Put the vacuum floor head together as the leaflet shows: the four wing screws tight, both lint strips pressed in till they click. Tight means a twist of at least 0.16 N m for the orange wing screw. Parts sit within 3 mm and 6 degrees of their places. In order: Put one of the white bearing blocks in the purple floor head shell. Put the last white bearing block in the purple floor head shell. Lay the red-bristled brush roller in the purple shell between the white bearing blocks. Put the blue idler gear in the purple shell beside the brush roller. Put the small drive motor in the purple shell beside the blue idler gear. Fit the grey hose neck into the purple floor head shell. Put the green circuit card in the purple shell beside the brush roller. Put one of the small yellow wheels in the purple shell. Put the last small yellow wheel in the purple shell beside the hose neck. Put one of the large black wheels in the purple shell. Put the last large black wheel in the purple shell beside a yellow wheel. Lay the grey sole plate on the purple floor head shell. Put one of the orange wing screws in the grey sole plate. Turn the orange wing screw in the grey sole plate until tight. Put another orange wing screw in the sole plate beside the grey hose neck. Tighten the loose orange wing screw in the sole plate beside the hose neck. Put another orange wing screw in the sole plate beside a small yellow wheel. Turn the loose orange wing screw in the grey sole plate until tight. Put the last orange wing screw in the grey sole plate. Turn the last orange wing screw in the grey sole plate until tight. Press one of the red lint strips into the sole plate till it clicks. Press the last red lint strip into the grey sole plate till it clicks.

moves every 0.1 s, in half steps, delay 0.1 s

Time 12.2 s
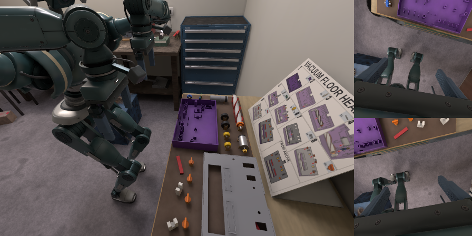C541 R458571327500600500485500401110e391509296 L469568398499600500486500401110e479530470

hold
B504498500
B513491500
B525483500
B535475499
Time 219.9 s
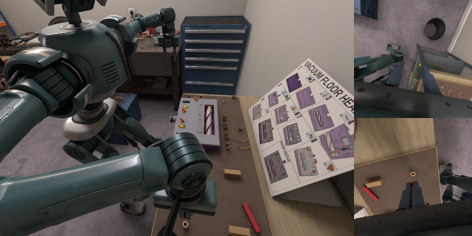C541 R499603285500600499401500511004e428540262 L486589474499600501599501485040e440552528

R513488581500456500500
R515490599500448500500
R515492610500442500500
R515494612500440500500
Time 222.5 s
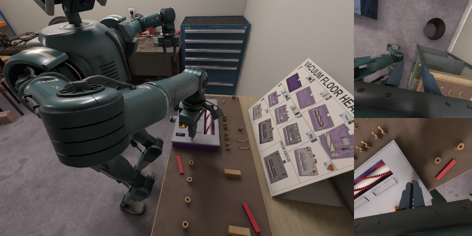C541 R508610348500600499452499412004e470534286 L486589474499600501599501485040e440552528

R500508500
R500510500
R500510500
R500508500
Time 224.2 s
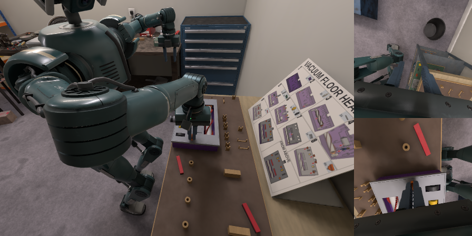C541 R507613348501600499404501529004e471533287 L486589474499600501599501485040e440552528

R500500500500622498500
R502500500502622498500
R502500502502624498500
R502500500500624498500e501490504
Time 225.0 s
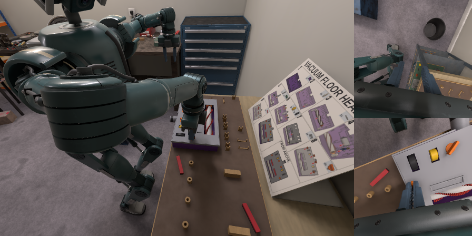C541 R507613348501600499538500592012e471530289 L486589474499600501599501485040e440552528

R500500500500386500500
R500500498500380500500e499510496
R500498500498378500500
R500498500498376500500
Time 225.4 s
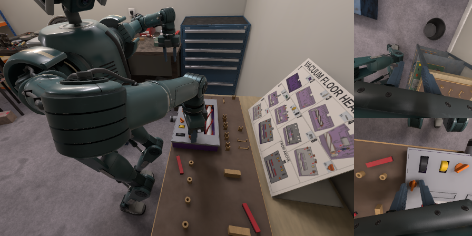C541 R508613348501600500461500592028e471532288 L486589474499600501599501485040e440552528

R498500500500378502500e500508498
R500500500500378502500
R500500500500376500500
R500500500500378500500e498504498
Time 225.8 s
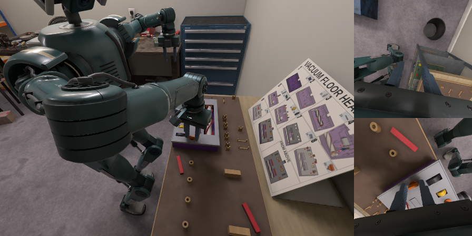C541 R508613348500600499403500526028e471534287 L486589474499600501599501485040e440552528

R500500500498378500500
R500500500498376500472
R498500500500376502500
R500500498500394502500e498500498
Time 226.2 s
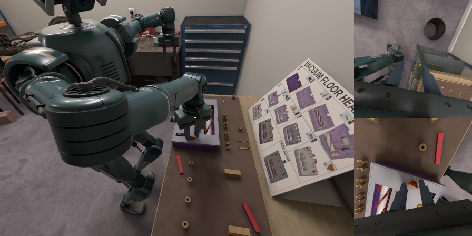C541 R508613348501600499413500450023e471535287 L486589474499600501599501485040e440552528

R500500500500478500500
R500500500500568500500
R500500500500612500500
R500500500500622498500
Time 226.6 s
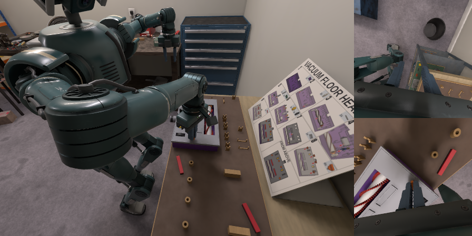C541 R508613348500600499425500434004e471535287 L486589474499600501599501485040e440552528

R500500500500624498500e500490502
R500500500502624498500
R502500502502624500500
R502500502500624500500e501490504
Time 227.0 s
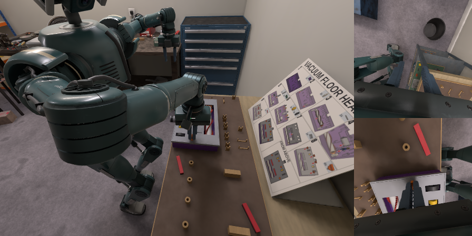C541 R507613348500600499404501529004e471534287 L486589474499600501599501485040e440552528

R502500502500622498500
R502500500500622498500
R502500500502622498500e499488504
R502500500500622498500
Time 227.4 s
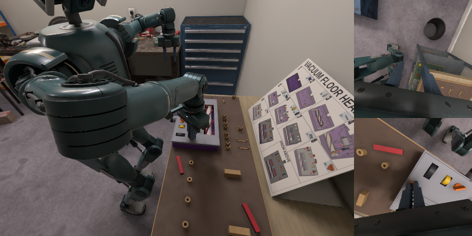C541 R507613348500600499462501593004e471531288 L486589474499600501599501485040e440552528

R502500500500624498500
R502500500500614498500
R502500500500574498500
R502500500500528498500
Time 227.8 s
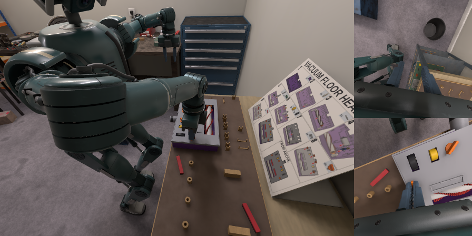C541 R507613348500600500544500590004e471530289 L486589474499600501599501485040e440552528

hold
hold
R502500500498448498524
R502500500498398498500e500504498
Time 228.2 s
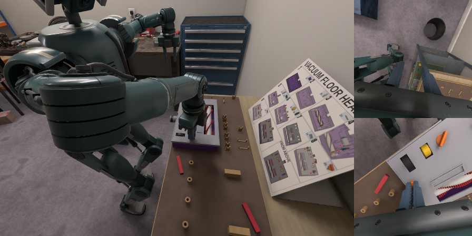C541 R507613348500600500546500589004e471530288 L486589474499600501599501485040e440552528

R502500500500378500500
R500500500500378500500
R500500498500378500500e498504498
R498500498498376500500
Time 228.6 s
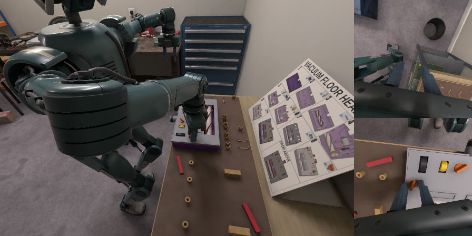C541 R508613348500600500471500596028e471532288 L486589474499600501599501485040e440552528

R500500500498376500500
R500502500500378500500
R500500500500378500500e500508498
R500500500500378500500
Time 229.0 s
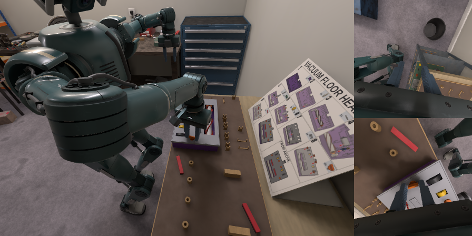C541 R508613348501600500403501526028e471534287 L486589474499600501599501485040e440552528

R500500500498378502500
R500500500498378502472e500506498
R500500500500378500500
R500500500500394500500
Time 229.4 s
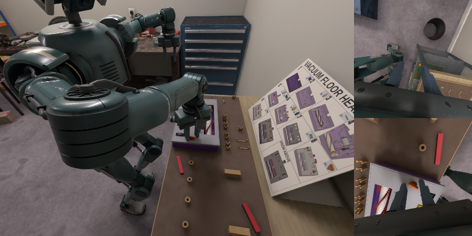C541 R508613348501600499419500441020e471535286 L486589474499600501599501485040e440552528

R500500500500478500500e500500500
R500500500500568500500
R500500500500612500500e501490504
R500500500502622500500
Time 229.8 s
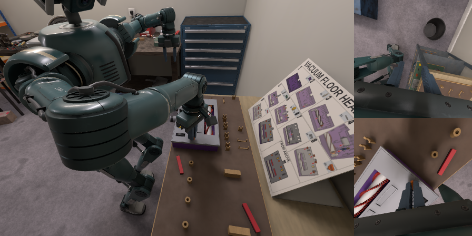C541 R508613348501600499424500434004e471535286 L486589474499600501599501485040e440552528

R500500500502622498500
R500500500500624498500e501492504
R502500500502622500500
R502500500502624500500e501490504
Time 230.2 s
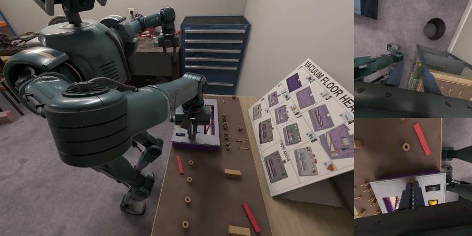C541 R507613348500600499404501528004e471533287 L486589474499600501599501485040e440552528

R502500500500624498500
R502500500500622498500
R502500500500620498500e499490504
R502500500500622498500
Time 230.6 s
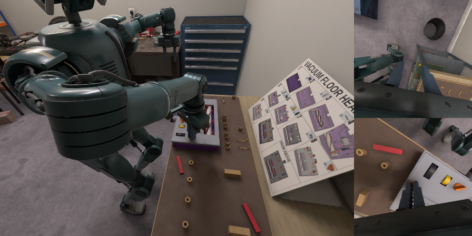C541 R507613348500600499462501593004e471532288 L486589474499600501599501485040e440552528

R502500500500624498500
R502500500500606498524
R502500500500522498500e500494502
R502500500500432498500
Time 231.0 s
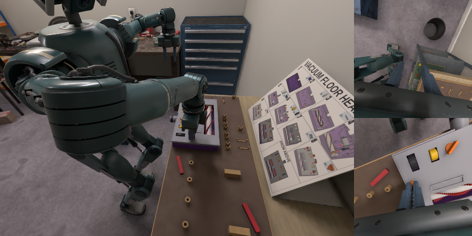C541 R507613348500600500538500592009e471530289 L486589474499600501599501485040e440552528

R500502500498386500500
R498502498498378500500e500506498
R500500500500378500500
R500500500500376500500
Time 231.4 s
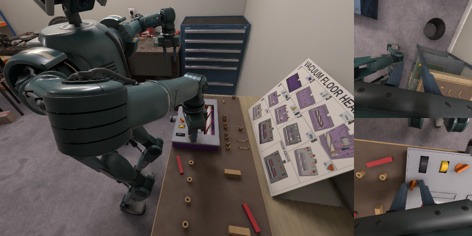C541 R508613348501600499471501596028e471531288 L486589474499600501599501485040e440552528

R500500500500376500500
R500500500498376500500e500506498
R498500500498378502500
R498500500498376502500
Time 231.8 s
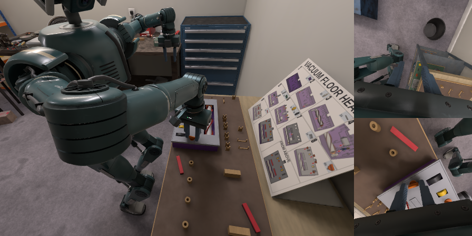C541 R508613348501600499404501526028e471534287 L486589474499600501599501485040e440552528

R500500500500378500500e498506498
R500500500500376500472
R500500500500378502500
R500500500500386502500e500504498
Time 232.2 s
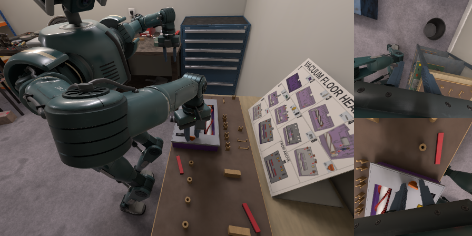C541 R507613348501600499419500441021e471536287 L486589474499600501599501485040e440552528

R500500498500428500500
R500500498500472500500
hold
hold
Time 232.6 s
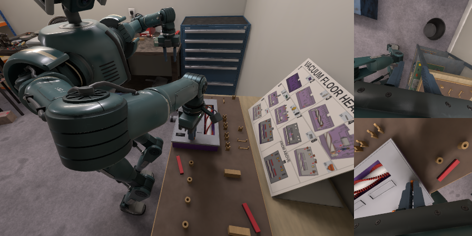C541 R507613348500600500452500412004e471536286 L486589474499600501599501485040e440552528

hold
hold
R500500500500552500500
R500500500500602500500
R500500500500622500500e501492504
